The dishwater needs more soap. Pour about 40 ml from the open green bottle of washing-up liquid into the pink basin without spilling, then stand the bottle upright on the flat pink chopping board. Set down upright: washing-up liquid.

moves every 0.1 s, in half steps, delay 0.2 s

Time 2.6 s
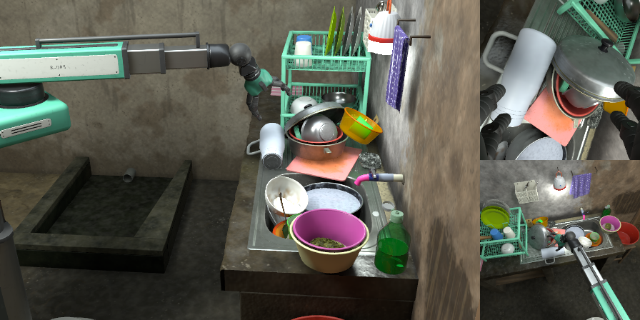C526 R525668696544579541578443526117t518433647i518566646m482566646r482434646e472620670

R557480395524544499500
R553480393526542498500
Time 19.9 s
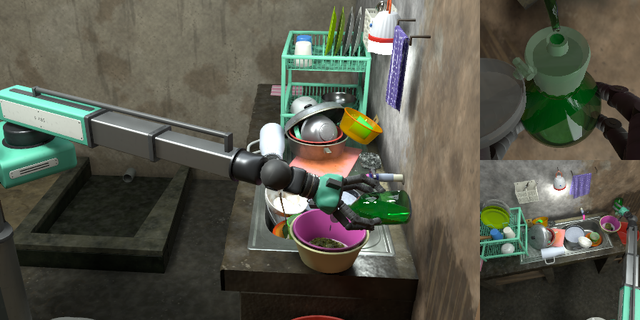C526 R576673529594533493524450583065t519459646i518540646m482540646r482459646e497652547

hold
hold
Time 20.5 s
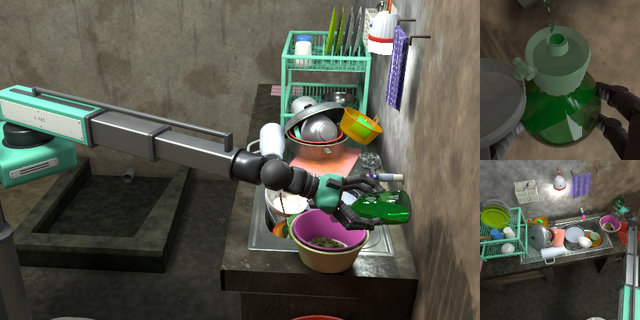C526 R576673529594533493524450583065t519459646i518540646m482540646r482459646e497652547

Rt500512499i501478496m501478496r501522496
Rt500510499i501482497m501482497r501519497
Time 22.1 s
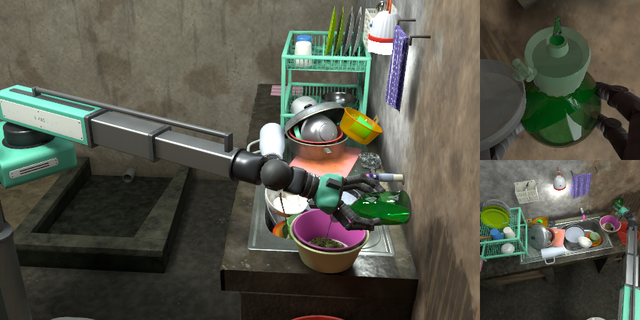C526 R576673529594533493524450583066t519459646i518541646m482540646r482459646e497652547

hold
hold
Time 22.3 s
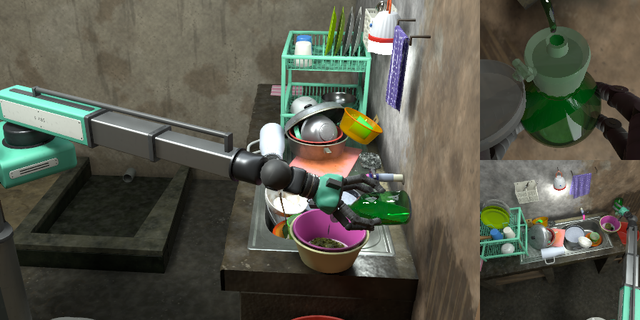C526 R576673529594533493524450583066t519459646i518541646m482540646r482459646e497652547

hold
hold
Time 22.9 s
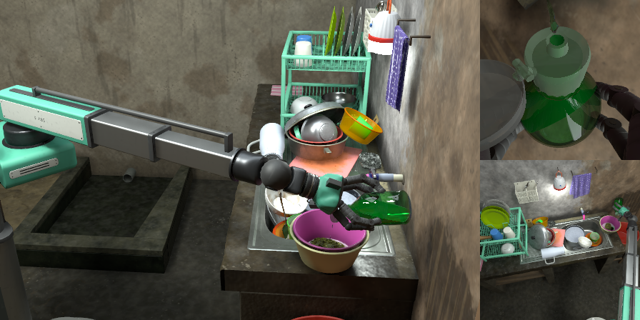C526 R576673529594533493524450583066t519459646i518541646m482540646r482459646e497652547

Rt500518498i501471494m501470493r501530494
Rt500514499i501477496m501476495r501525496
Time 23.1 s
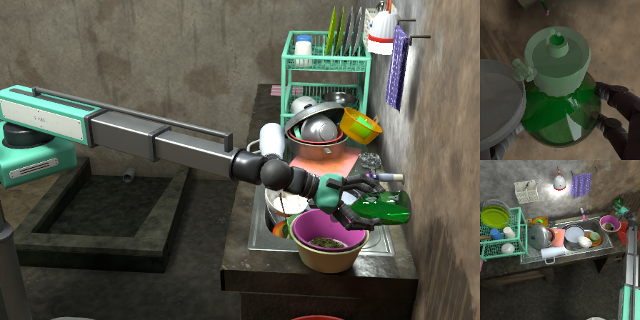C526 R576673529594533493524450583066t519459646i518541646m482540646r482459646e497652547

Rt500511499i501481497m501480496r501520497
Rt499509500i501484498m501483498r501517498
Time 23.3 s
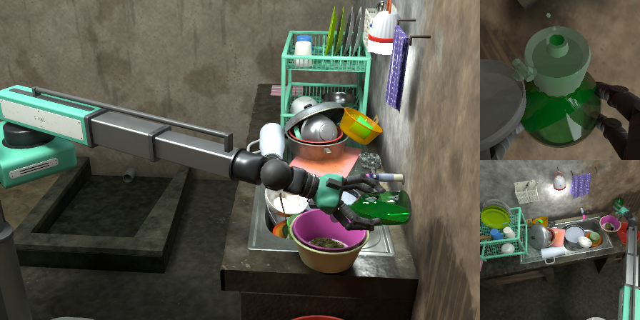C526 R576673529594533493524450583066t519458646i518541646m482540646r482459646e497652547

Rt499508500i501487499m501486498r501516499
Rt500507500i501488499m501487499r501514499
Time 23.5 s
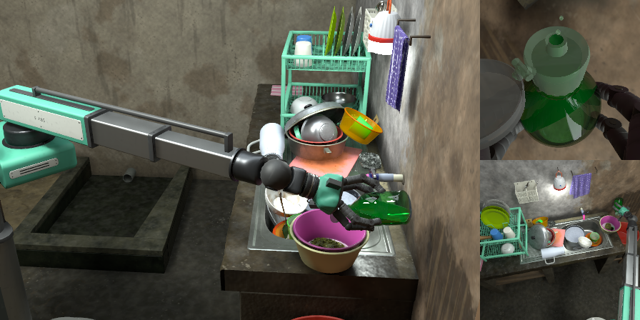C526 R576673529594533493524450583067t519458647i518541646m482540646r482458646e497652547

Ri501490499m501489499r501513499
Rt500513498i501482497m501481496r501522496
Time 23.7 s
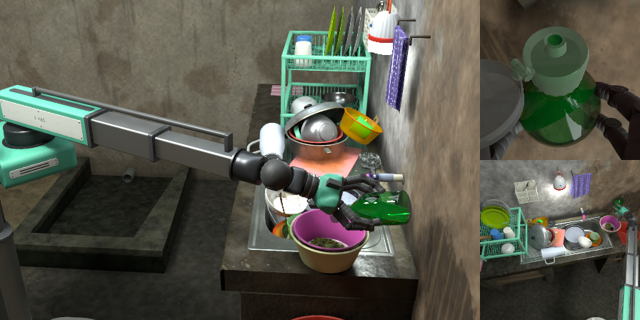C526 R576673529594533493524450583068t518457647i518541647m482540646r482458646e497652547

Rt500522496i501470493m501469492r501534492
Rt500524496i501466492m501466491r501537491
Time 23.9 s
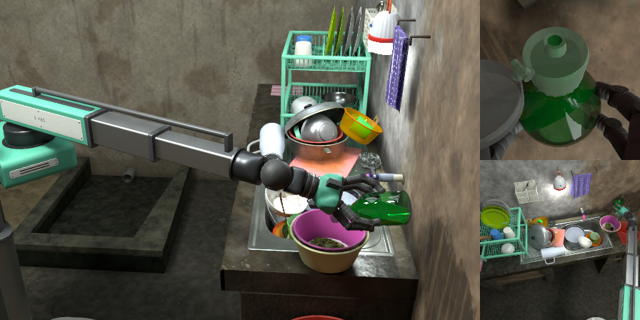C526 R576673529594533493524450583069t519456647i518541647m482541647r482457647e497652547

Ri501466492m501466491r501536491
Ri501466491r501535491
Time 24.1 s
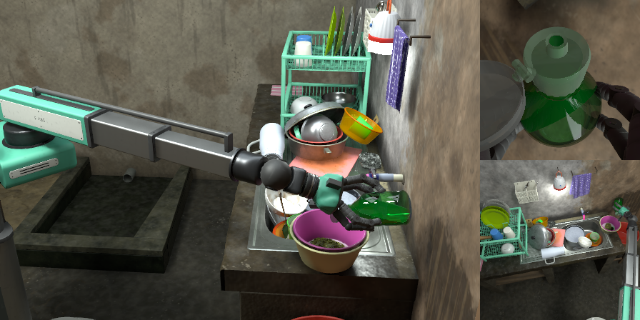C526 R576673529594533493524450583068t519458646i518541647m482540646r482458646e497652547

Rt499521496i501466491m501466490r501535491
Ri501466491m501466490r501535491
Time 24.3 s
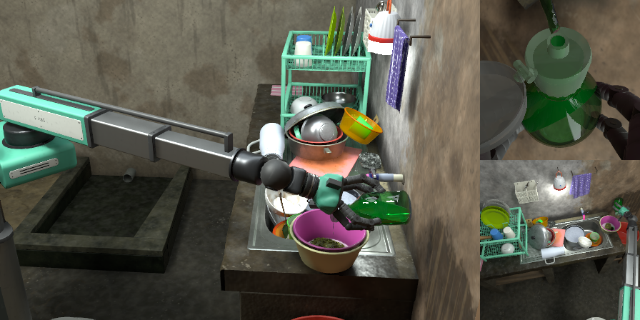C526 R576673529594533493524450583066t519459646i518541647m482540646r482459646e497652547

hold
hold
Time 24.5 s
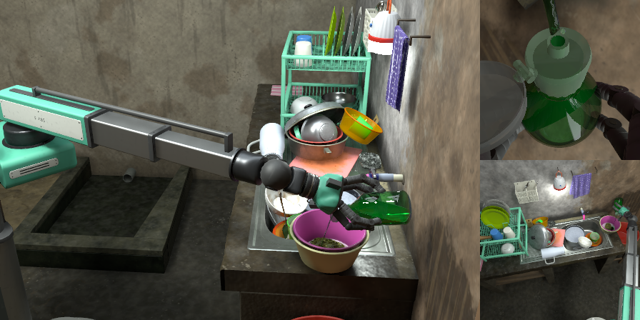C526 R576673529594533493524450583066t519459646i518541646m482540646r482459646e497652547

hold
hold
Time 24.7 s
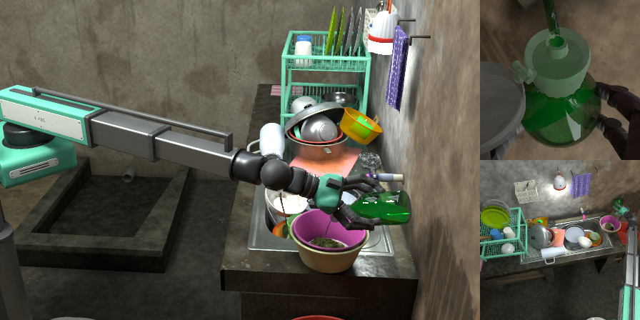C526 R576673529594533493524450583066t518459646i518541646m482540646r482459646e497652547

hold
hold
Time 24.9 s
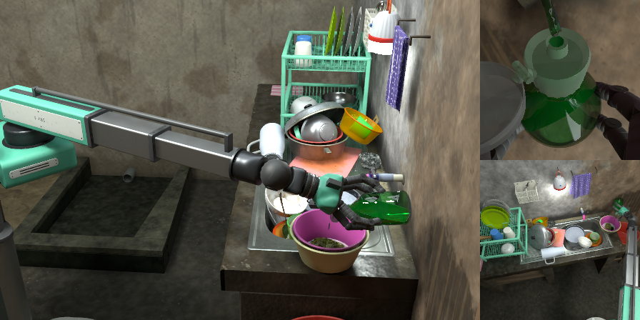C526 R576673529594533493524450583066t518459646i518540646m482540646r482459646e497652547

hold
hold
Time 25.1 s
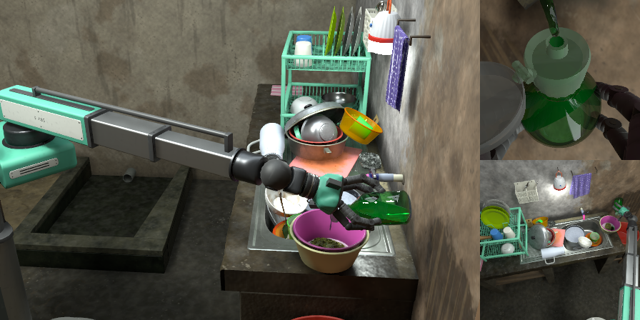C526 R576673529594533493524450583066t518459646i518540646m482540646r482459646e497652547

hold
hold
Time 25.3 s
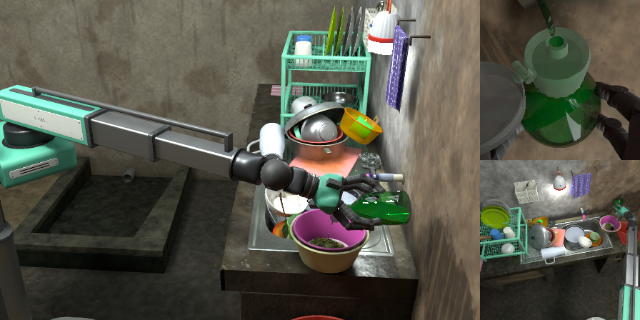C526 R576673529594533493524450583066t518459646i518540646m482540646r482459646e497652547

hold
hold
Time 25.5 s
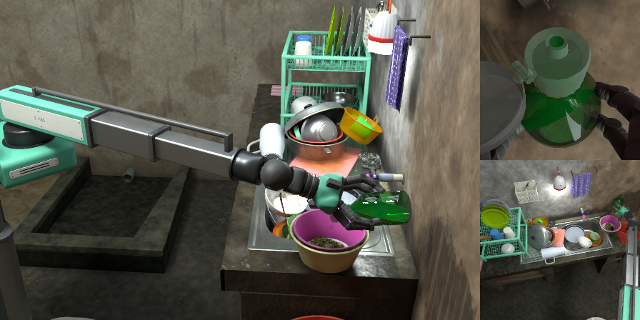C526 R576673529594533493524450583066t518459646i518540646m482540646r482459646e497652547

Rt500519497i501469493m501469492r501532492
Rt500516498i501474495m501473494r501528494
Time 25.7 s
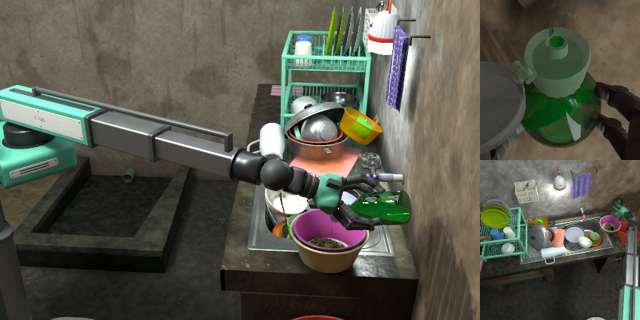C526 R576673529594533493524450583066t518459646i518540646m482540646r482459646e497652547

Rt500514499i501477496m501476496r501525496
Rt500512499i501479496m501478496r501522496
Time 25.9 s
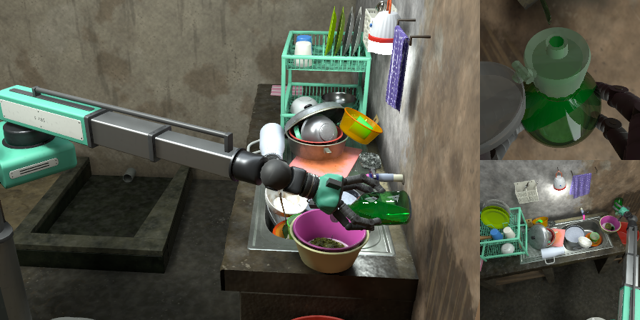C526 R576673529594533493524450583066t518459646i518541646m482540646r482459646e497652547

Rt500512499i501480497m501480497r501521497
Rt500511499i501482498m501481497r501520497
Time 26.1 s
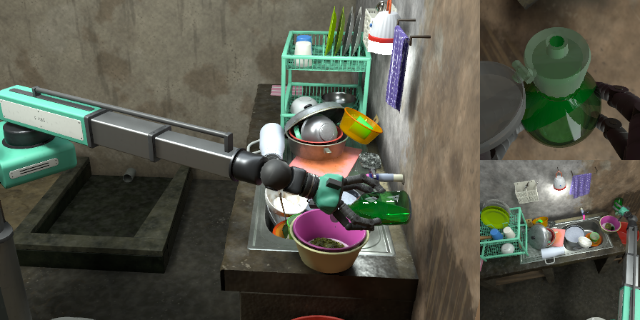C526 R576673529594533493524450583066t518458647i518541646m482540646r482459646e497652547

Ri501483498m501482497r501519497
Rt500510499m501482497r501518497
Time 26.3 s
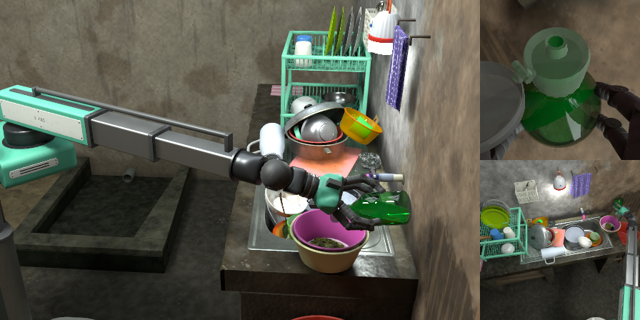C526 R576673529594533493524450583067t519458647i518541646m482540646r482458646e497652547

R498498501513504497500m501483497r501518497
R498498501528510496500i501484497m501483497r501518497
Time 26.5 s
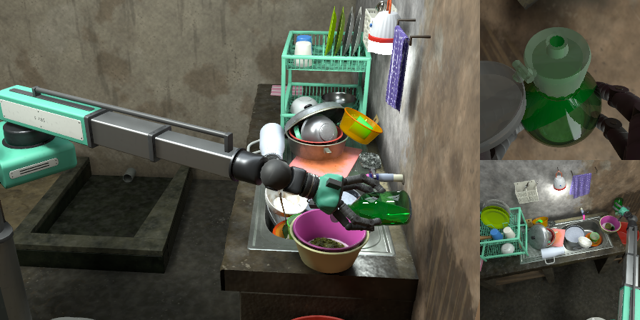C526 R576673529594533493524450583068t519458647i518541647m482540646r482458646e497652547

R500498500545516496500m501483497r501519497
R500500500561520493500i501484498m501483498r501519498
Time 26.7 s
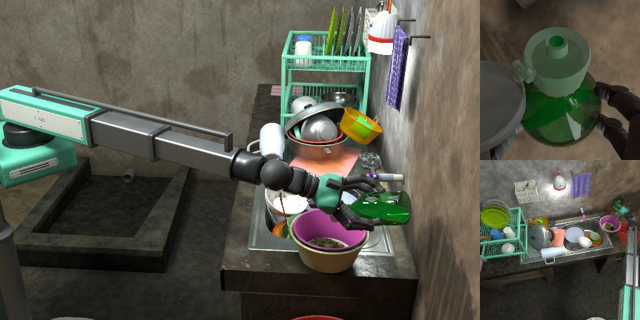C526 R576673529594533493525446581068t519457647i518541647m482540646r482458646e497652547

R500500500568524493500t499510499i501484498m501484497r501518497
R499498498568524496500
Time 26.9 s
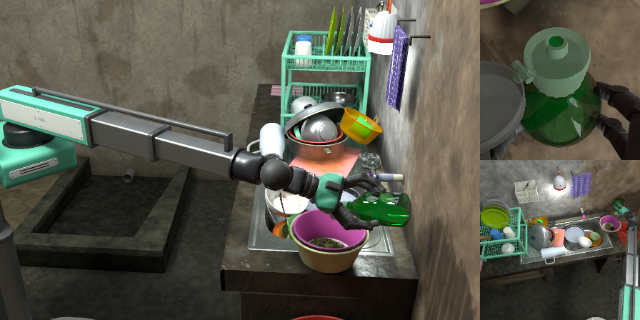C526 R576672529594532493528433569068t519457647i518541646m482540646r482458646e497652547

R498498501568522496500
R498498501568522493500
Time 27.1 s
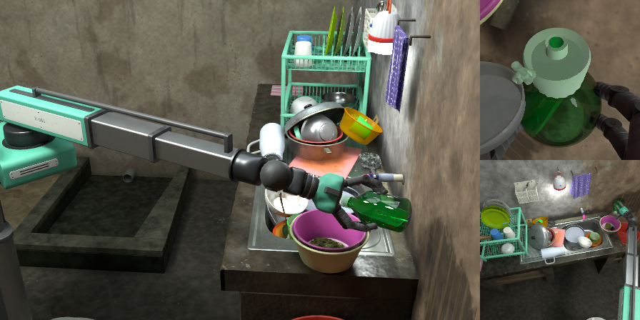C526 R576673529594532492532417547068t519457647i518541646m482540646r482458646e497653547

R500500500568524493500
R499500498566524494500
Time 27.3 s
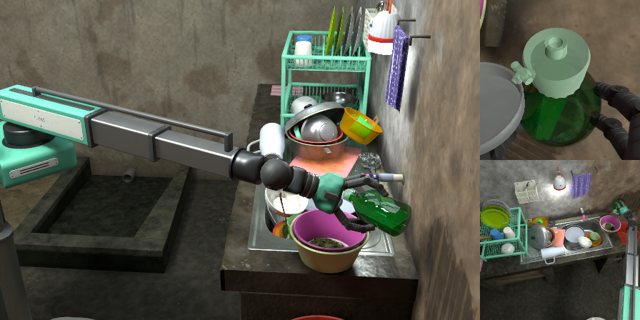C526 R576672529594533493534408521068t518457647i518541646m482540646r482458646e497652547

R500498500559520495500
R496498505550518496500
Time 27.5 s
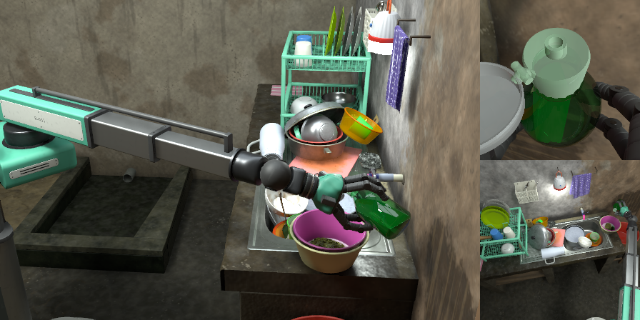C526 R576673529594532493532405493068t518457647i518541646m482540646r482458646e497653547

R476500531540518496500
R452500562533518497500
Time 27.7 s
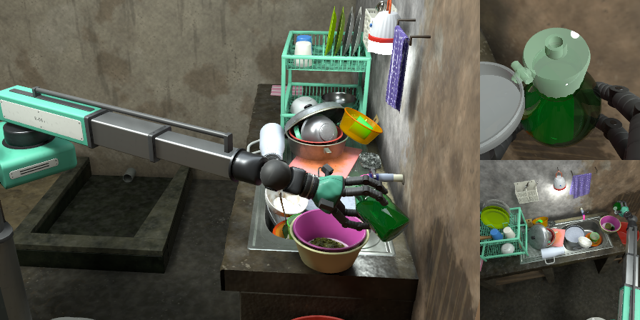C526 R576673529594532493528409468068t518457647i518541646m482540646r482458646e497653547

R445500579530518497500
R447502582529518498500
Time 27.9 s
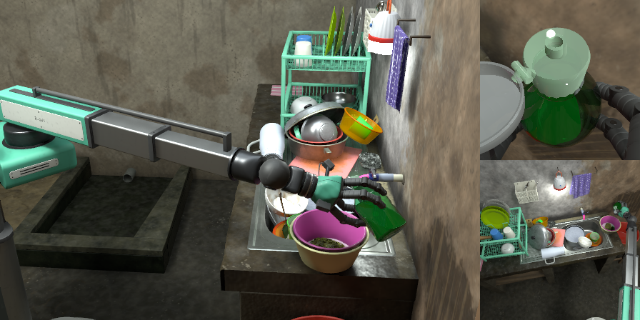C526 R574673532594533491525416452068t518457647i518541646m482540646r482458646e495653550

R453502582529520498500
R457502584529520498500
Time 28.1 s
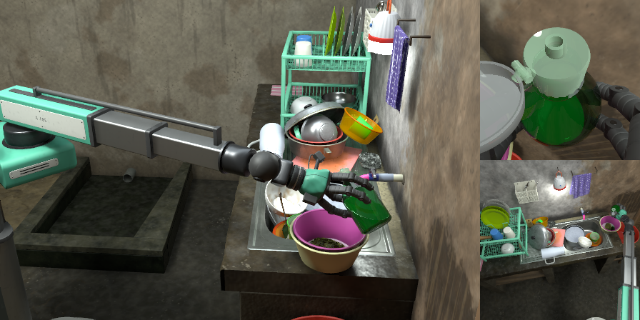C526 R568673541594533489520422441068t518457647i518541646m482540646r482458646e489653560

R460502585528520496500
R462502585529522495500
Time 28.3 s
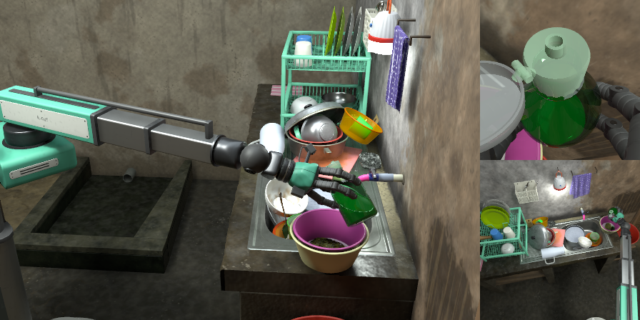C526 R563673550593534485515429431068t518457647i518541646m482540646r482458646e483653570

R466502587529522495500
R471504586528522496500
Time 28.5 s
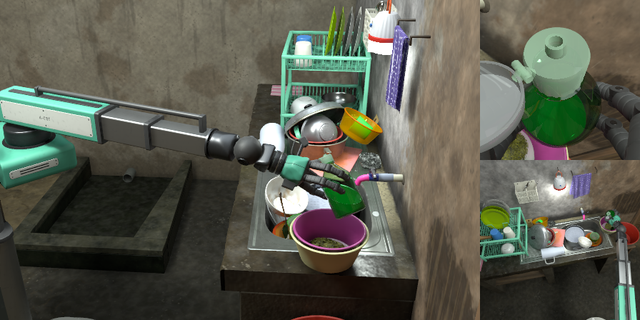C526 R558674559592534482508437423068t518457647i518541646m482540646r482458646e479653581

R480504589526524495500
R490502591525524493500
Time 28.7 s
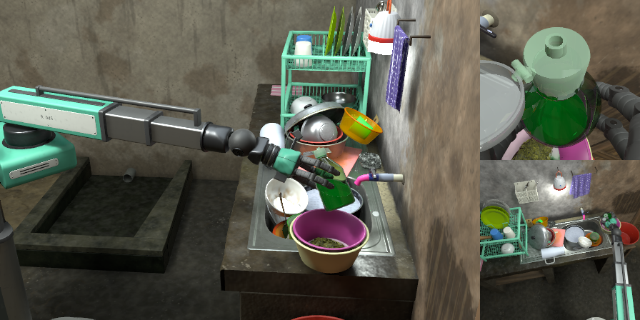C526 R554674569591535478500446416068t518457647i518541646m482540646r482458646e475653592

R502502597523524494500
R512502600522524493500
